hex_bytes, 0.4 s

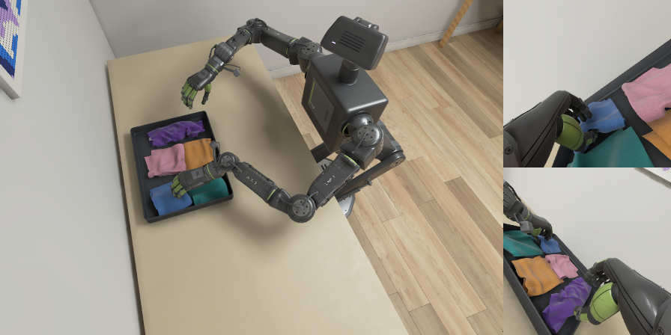R -216 909 859, -29 92 -28, -65 -40 -64, 56, tips 15 12 124, 21 82 126, 4 83 125, -12 83 121, -27 85 109. L -259 1013 524, -50 85 -17, 80 52 29, 24, tips 15 -27 124, 21 -66 125, 4 -66 125, -13 -65 122, -27 -66 110. Base. Camera 1835, 0 85 52, 100 0 0

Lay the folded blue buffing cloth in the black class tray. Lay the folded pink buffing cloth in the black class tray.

8008008008008008006A780080080080080080080080080080080080080080080080F7F873D6258027FB9A380185980280279B8017FF7A98007FE79B80280179B801800800800
